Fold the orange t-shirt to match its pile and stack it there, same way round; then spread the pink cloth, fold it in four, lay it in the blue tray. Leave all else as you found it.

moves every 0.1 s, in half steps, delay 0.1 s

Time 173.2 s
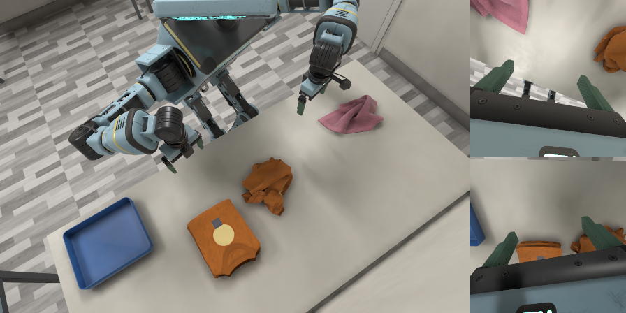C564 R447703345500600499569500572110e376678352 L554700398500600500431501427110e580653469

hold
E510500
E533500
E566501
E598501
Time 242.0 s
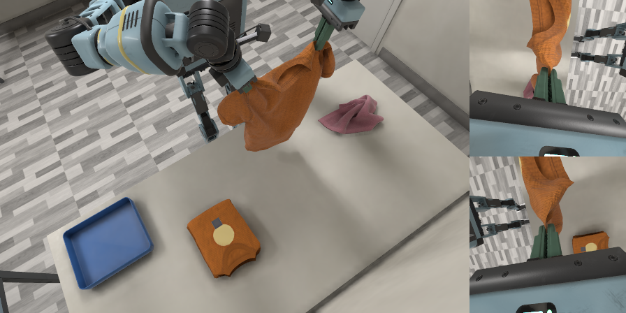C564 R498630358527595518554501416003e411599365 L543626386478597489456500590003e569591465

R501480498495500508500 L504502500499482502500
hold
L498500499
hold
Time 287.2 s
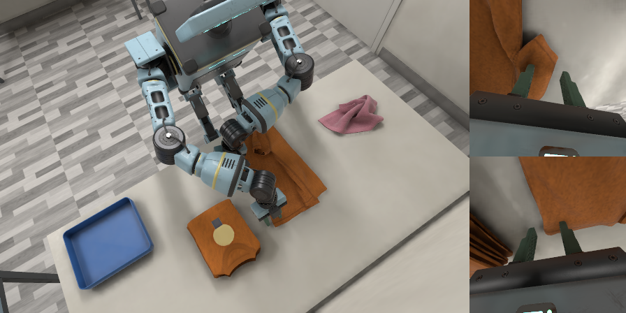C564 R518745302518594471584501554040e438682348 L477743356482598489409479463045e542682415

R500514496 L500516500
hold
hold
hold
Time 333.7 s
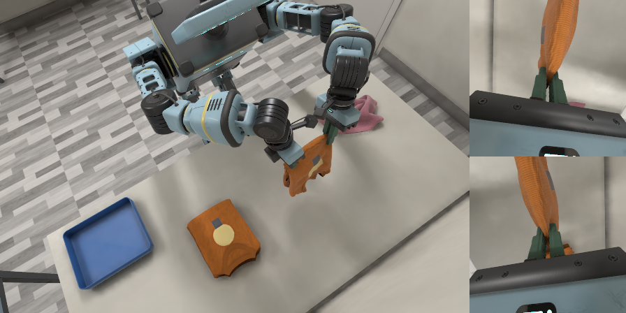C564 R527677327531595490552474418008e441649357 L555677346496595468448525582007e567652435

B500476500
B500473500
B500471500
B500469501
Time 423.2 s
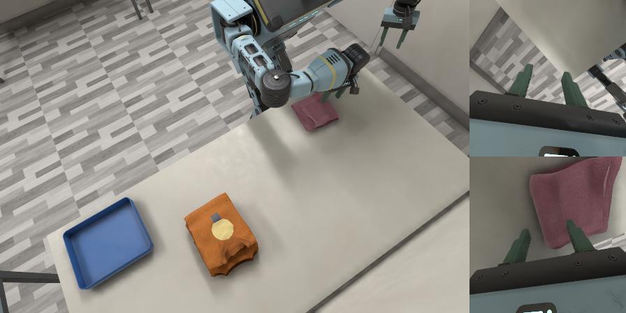C564 R583737425484598493411482458062e522681399 L638704465505598482408511538050e674677535

R502532501
R500532500
R500528500
R500518500
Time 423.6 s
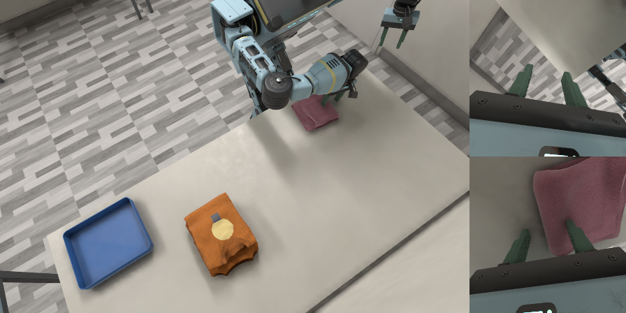C564 R584744426484598492411482458062e523685399 L638704465505598482408511538050e674677535

R500506500
hold
hold
R497502498501500498493
R492502497
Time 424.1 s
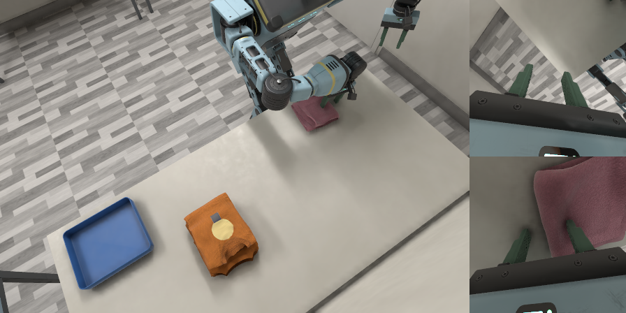C564 R584746426484598492411482458062e523686399 L638704465505598482408511538050e674677535

R489502495500500500493
R489504495500500500493
R490504493
R492504495500500500493
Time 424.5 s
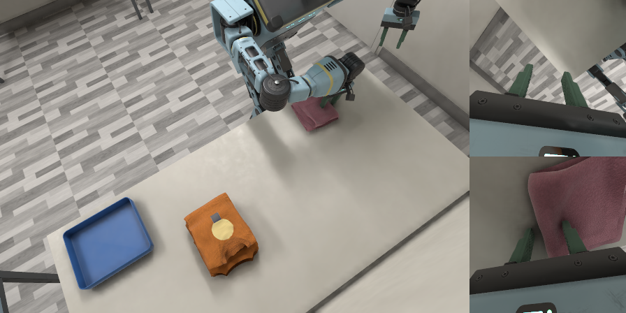C564 R582746425484598492411482458048e521686398 L638704465505598482408511538050e674677535

R489504495 L500500500
R489504495500500500493
R489506495
R492506495500500500493
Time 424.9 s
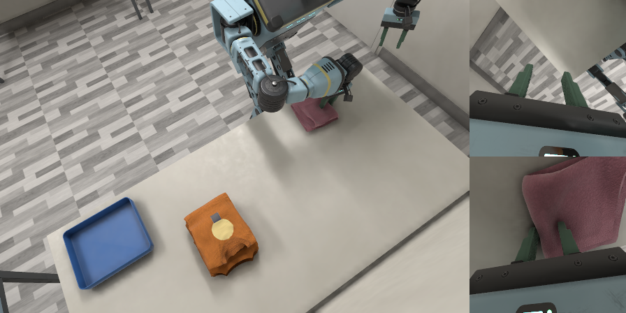C564 R580746424484598492411482458034e519686397 L638704465505598482408511538050e674677535

R490506493
R489506495501500498493
hold
R497508498500500500493
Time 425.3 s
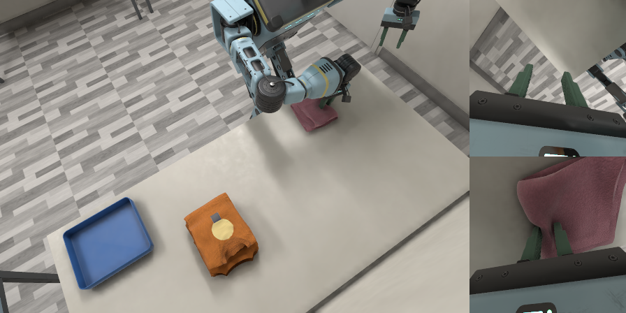C564 R578746423484598492411483458022e517686397 L638704465505598482408511538050e674677535

hold
R500508500500500500494
R498506499502500501492
R495490497502500501494
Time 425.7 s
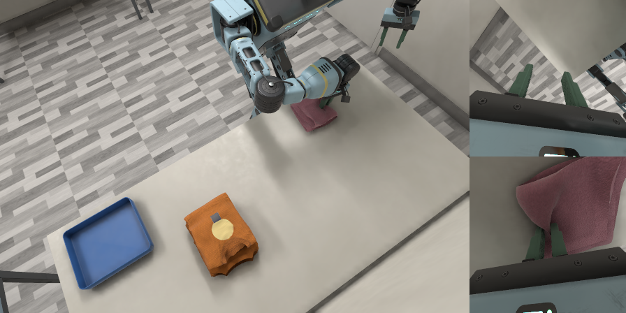C564 R578746423484598492411482458013e516686397 L637704465505598482408511538050e674677535

R492470495500500500495
R485460490500498500495
R480458487
R477458487
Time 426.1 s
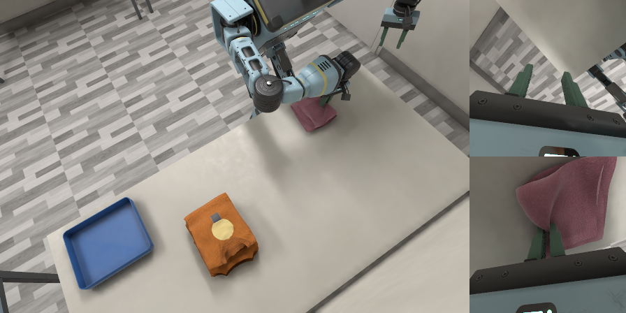C564 R576740422484598492411482457009e514683396 L638704465505598482408511538050e674677535

R475460486499500502500
R477460485498498503500e477468495
R475460484498498503500e478454497
R474460485498498503500e477450499
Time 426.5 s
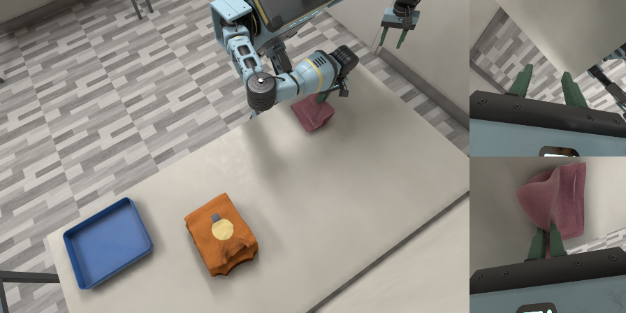C564 R571731419483598492412481457009e509678394 L638704465505598482408511538050e674677535

R474460485e478464497
R475462484e472472499
R476464482501498503500e469468499
R474464481e473458504
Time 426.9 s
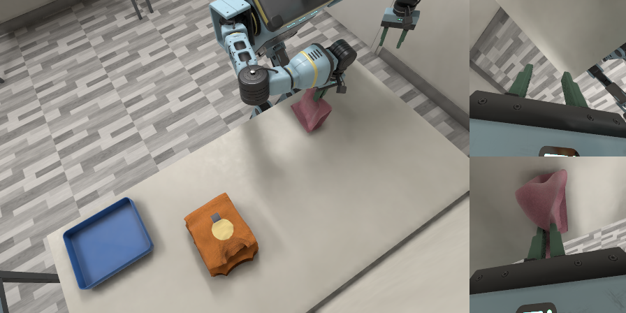C564 R565722416482598491412480456009e503669394 L638704465505598482408511538050e674676535

R476462482499496502500e467462502
R475462484
R473466482
R475464479500496500500e468472505
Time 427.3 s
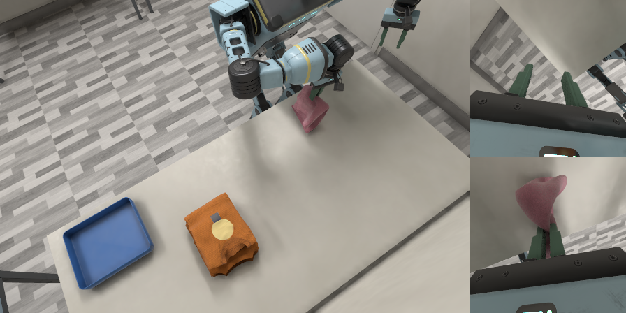C564 R559714412482598490414479454009e496662394 L638704465505598482408511538050e674676535

R477462480e470464509
R477462480500494500500e468470508
R478464479501494498500
R479464477501494498500
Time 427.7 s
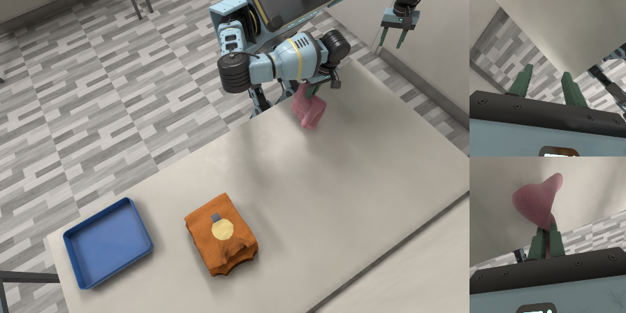C564 R554706407482598490415480452009e489656395 L638704465505598482408511538050e674677535

R479462477501494498500
R480464480501494498500
R480466480501494498500
R489478488
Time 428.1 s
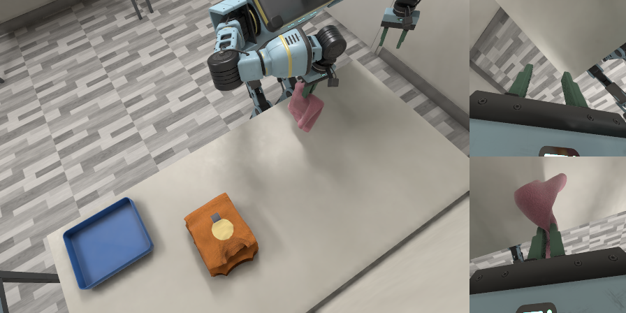C564 R549698403484598491416482449009e482654396 L638704465505598482408511538050e674677535

hold
hold
R500502500500498500500
hold
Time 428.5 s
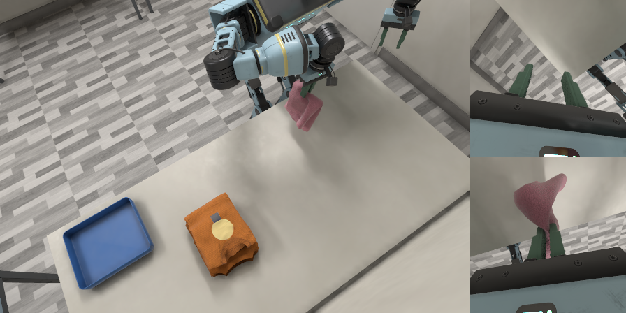C564 R548695401485598491417482447009e481653396 L638704465505598482408511538050e674677535

R500500500
hold
hold
hold
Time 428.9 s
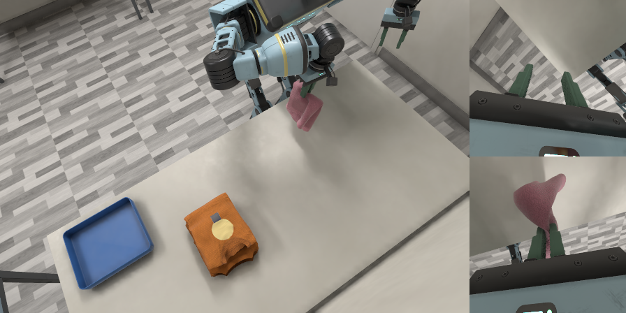C564 R548695401485598491417482447009e481654396 L638704465505598482408511538050e674677535

hold
hold
hold
hold
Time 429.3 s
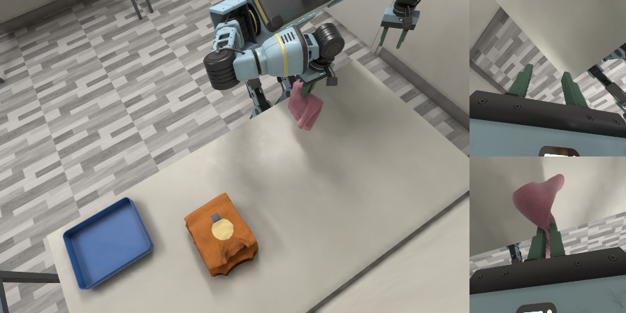C564 R548695401485598491417482447009e481653396 L638704465505598482408511538050e674676535

hold
hold
hold
hold
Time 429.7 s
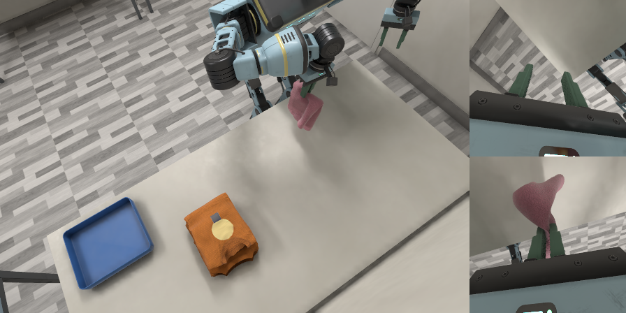C564 R548695401485598491417482447009e481653396 L638704465505598482408511538050e674676535

hold
hold
hold
hold
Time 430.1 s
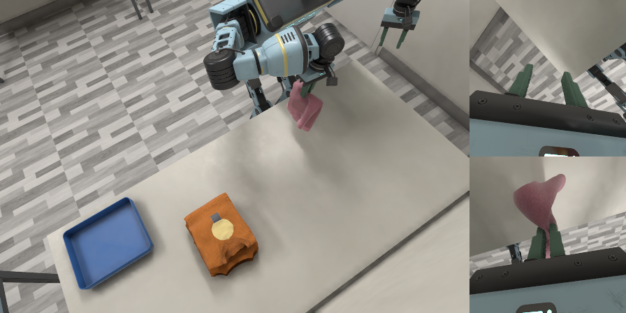C564 R548695401485598491417482447009e481653396 L638704465505598482408511538050e674677535

hold
hold
hold
hold
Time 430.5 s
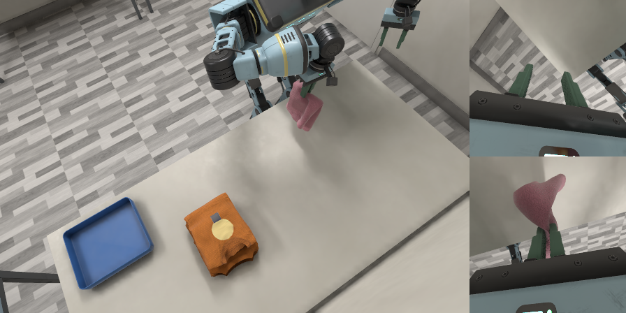C564 R548695401485598491417482447009e481653396 L638704465505598482408511538050e674677535

hold
hold
hold
B500498500
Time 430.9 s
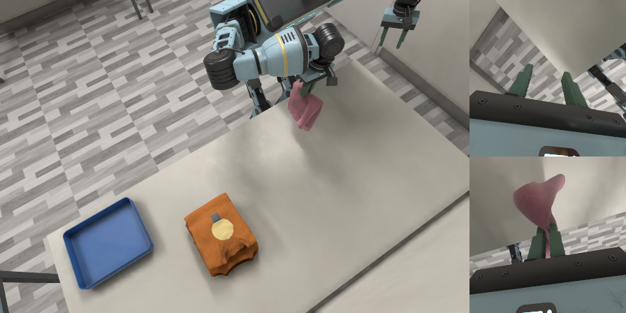C564 R548695401485598491417482447009e481653396 L638704465505598482408511538050e674677535

B500496500
B500494500
B500492500
B500489500
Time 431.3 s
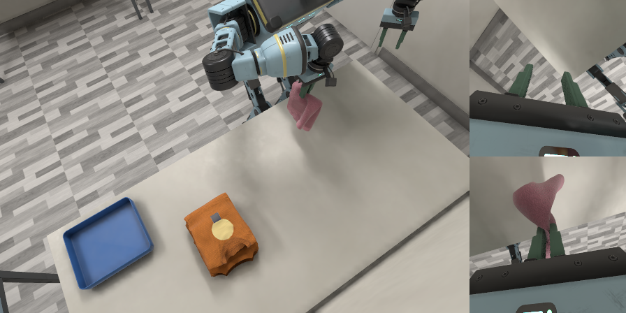C564 R546695400485598491417482447009e479653396 L636704464505598482408511538050e673677535

B500487500
B500485500
B500484499
B500482499
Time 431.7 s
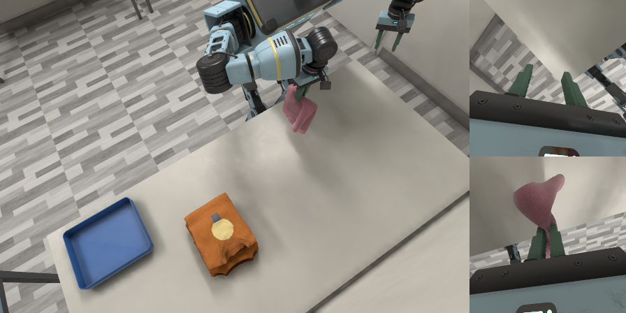C564 R542695397485598491417482447009e475653393 L632704461505598482408511538050e668677531

B500480500
B500478500
B500476500
B500474500
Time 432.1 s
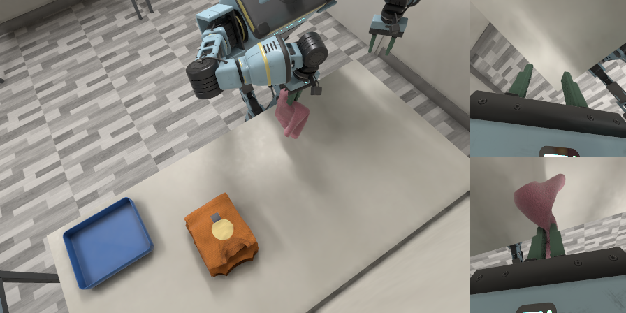C564 R534695392485598491417482447009e467653388 L624704456505598482408511538050e661677526

B500473500
B500471499
B500470499
B500468500
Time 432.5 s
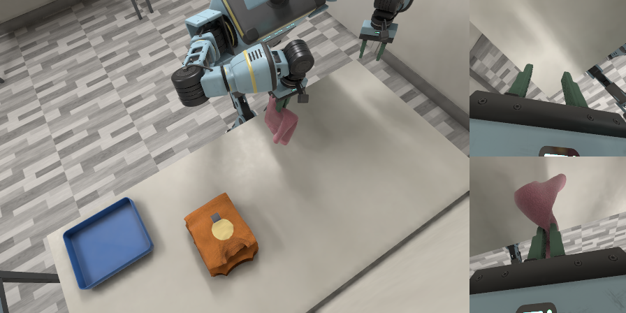C564 R524695386485598491417482447009e457653381 L614704449505598482408511538050e651677520

B500467500
B500466499
B500465499
B500464500
